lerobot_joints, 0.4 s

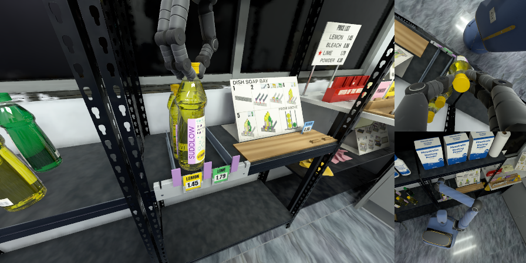R joints 161 12 -102 103 -75 70 31, 437 107 333, -3 1 -100, -89 46 3, 21, tips 0 -22 176, 15 20 178, -15 21 178. Torso joints 267. Base. Head 14 29. Camera 141 21 350, 85 22 -48, 25 -97 0
{"j1.pos": 160.9, "j2.pos": 12.0, "j3.pos": -102.4, "j4.pos": 103.1, "j5.pos": -74.5, "j6.pos": 69.8, "j7.pos": 30.8, "grip.pos": 14, "thumb_x.pos": 0.0, "thumb_y.pos": -22.4, "thumb_z.pos": 175.8, "index_x.pos": 15.2, "index_y.pos": 20.0, "index_z.pos": 177.6, "middle_x.pos": -15.2, "middle_y.pos": 21.4, "middle_z.pos": 177.7, "t1.pos": 267.0, "forward.pos": 0.0, "left.pos": 0.0, "turn_left.pos": 0.0, "pan.pos": 14.3, "tilt.pos": 28.6}

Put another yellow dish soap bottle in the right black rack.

{"j1.pos": 160.0, "j2.pos": 10.5, "j3.pos": -104.2, "j4.pos": 101.6, "j5.pos": -71.8, "j6.pos": 68.4, "j7.pos": 41.5, "grip.pos": 4, "thumb_x.pos": 0.0, "thumb_y.pos": -1.3, "thumb_z.pos": 167.8, "index_x.pos": 15.2, "index_y.pos": 3.7, "index_z.pos": 171.3, "middle_x.pos": -15.2, "middle_y.pos": 2.7, "middle_z.pos": 169.9, "t1.pos": 266.5, "forward.pos": 0.1, "left.pos": -0.2, "turn_left.pos": 0.0, "pan.pos": 14.3, "tilt.pos": 28.6}
